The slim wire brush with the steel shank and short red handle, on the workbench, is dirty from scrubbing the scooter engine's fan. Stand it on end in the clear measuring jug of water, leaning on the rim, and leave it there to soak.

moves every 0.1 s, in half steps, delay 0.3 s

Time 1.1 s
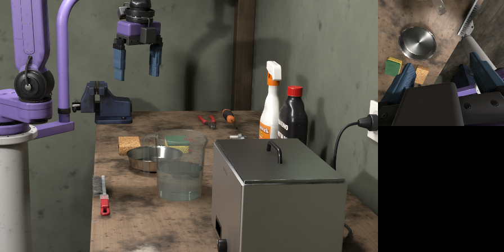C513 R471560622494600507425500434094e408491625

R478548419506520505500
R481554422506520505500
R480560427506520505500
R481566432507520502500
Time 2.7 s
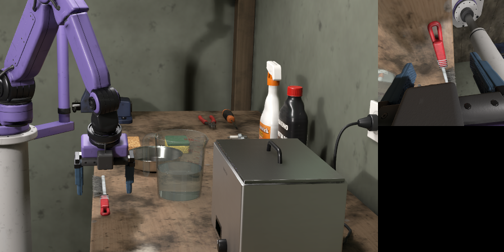C513 R459614576494594533401500483094e432506585

R500502500
R500518500
R502532499500500500460
R500532500500500500460
R500524500500500500460
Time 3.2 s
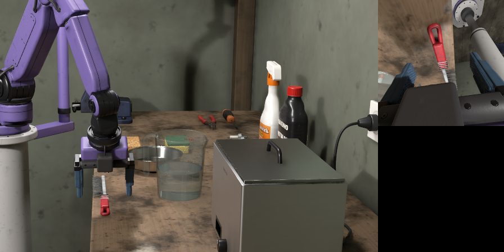C513 R458615576495594533401500484094e433507585

R500514500
R500504497500500500460
R499500498500500500460
R500500500500500500460
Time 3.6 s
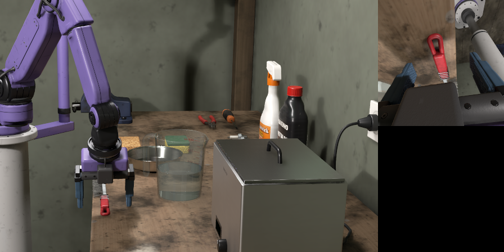C513 R459621576494594534401500484080e436510582

R500500500500500500460
hold
hold
hold
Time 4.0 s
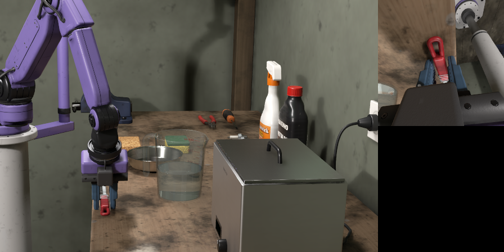C513 R459622576494594534401500484018e436511581

hold
hold
R500474500
R503446500499502498500
R506424501494502499500
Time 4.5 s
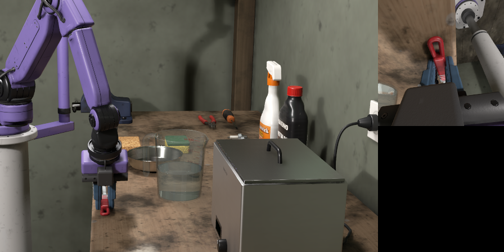C513 R459622576494594534401500484017e436511581

R507410500492502499500
R512404496486502498500
R515404493482504499500
R518402494478504497500e452468559
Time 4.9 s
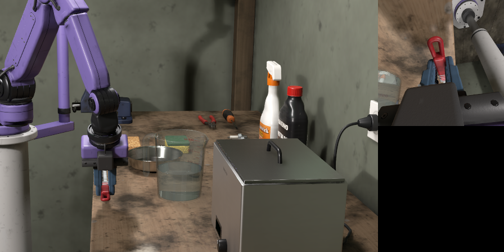C513 R459611576495595531401500485017e431504587

R521402494475504497500e452474556
R525404493470504497500
R528406494468504497500
R530410493468504497500
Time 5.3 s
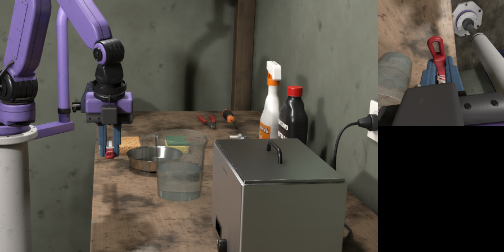C513 R462589574498598517401500487017e421495601

R534414492468504497500
R538420491468506497500
R541426491468506497500
R550434492466506498500
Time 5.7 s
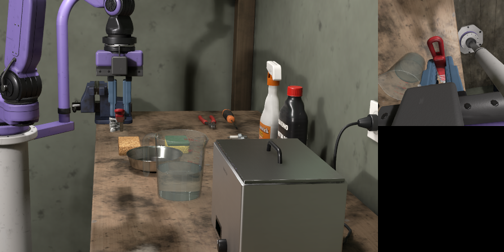C513 R468568573501600493400500490017e414491612

R557440492466506498500
R564454494472506499500
R568470496479508499500
R560490497486506498500
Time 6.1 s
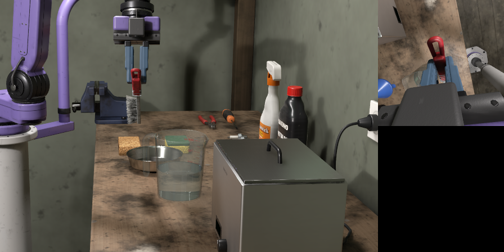C513 R478551571502594467400500495017e416491618

R549506498493504500500
R527508499
hold
hold
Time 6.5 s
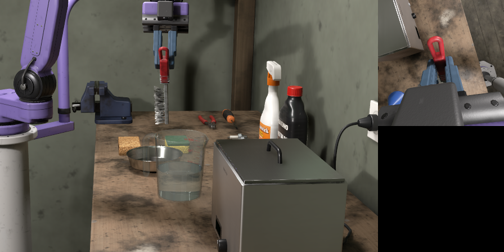C513 R492544570500587451400500500017e428493620

hold
R507520510494500499500
R514542522490500500500
R515558533488500501500
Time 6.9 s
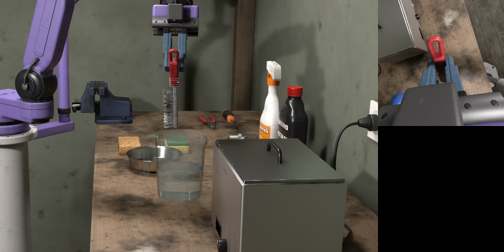C513 R495545570499587450400500501017e432494619

R512566536487500500500
R508570534487500500500
R504572532491500502500
R502566526496500501500
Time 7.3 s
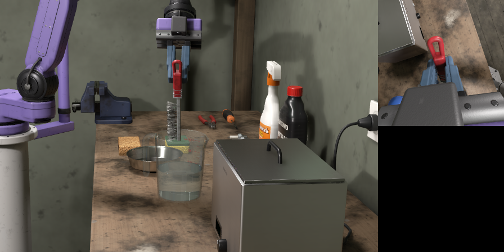C513 R498553574499583444400500501017e434494622

R503558520497500500500
R502548516497500500500
R500540513
R499530508
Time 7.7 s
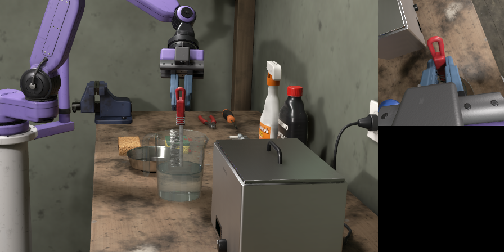C513 R499569581499578438400500501017e439495625

R499522506
R500512503
hold
hold
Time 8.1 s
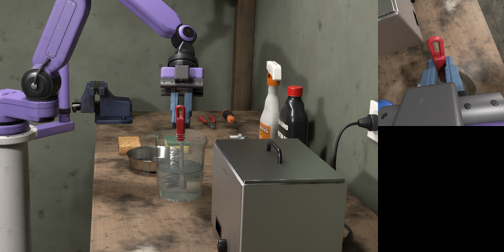C513 R499578583499577436400500501017e444497626

hold
R501500502500500500527
hold
R500500500501500502500
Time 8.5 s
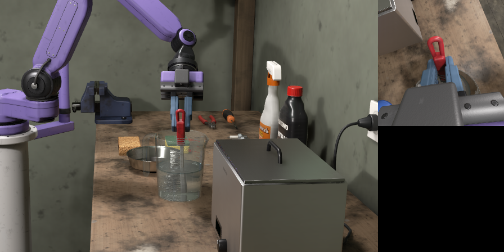C513 R499580584500577436400501501017e444497626

hold
hold
hold
R500486507500500500540
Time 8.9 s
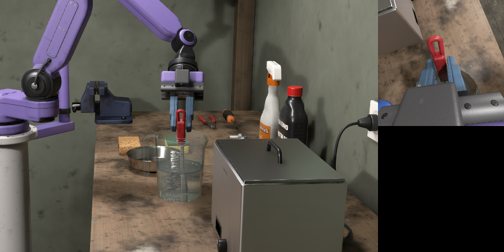C513 R499580584499577436400500501038e445498626

R499464518500500500540
R500442530500500500520
R502426539
R502420542
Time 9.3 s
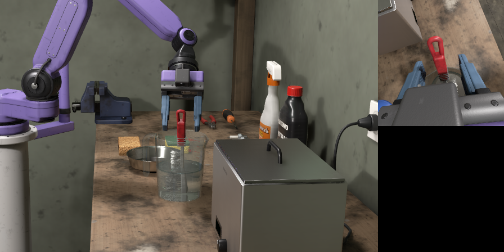C513 R499579584499577436400500501074e444497626

R500418540
R499424536
R499438528
R499458518
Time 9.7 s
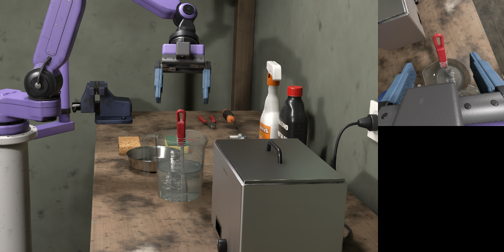C513 R500563592499577436400500501094e437494631

R500482507
hold
hold
hold
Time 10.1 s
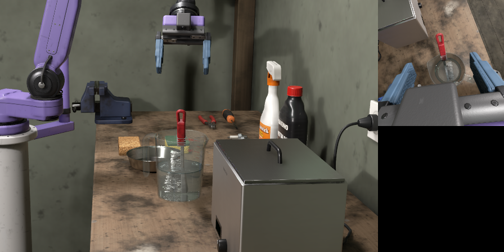C513 R499549599499577437400500501094e433493634

hold
hold
hold
hold
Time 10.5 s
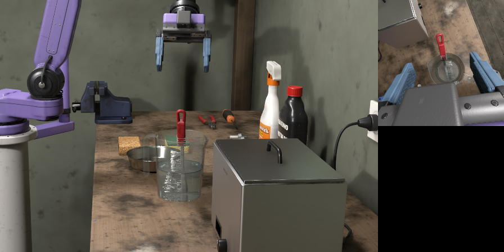C513 R499549599499577436400500501094e433493634

hold
hold
hold
hold
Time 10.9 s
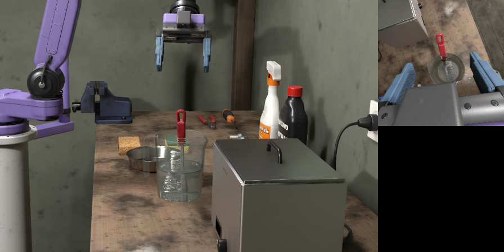C513 R499549599499577436400500501094e434493634

done
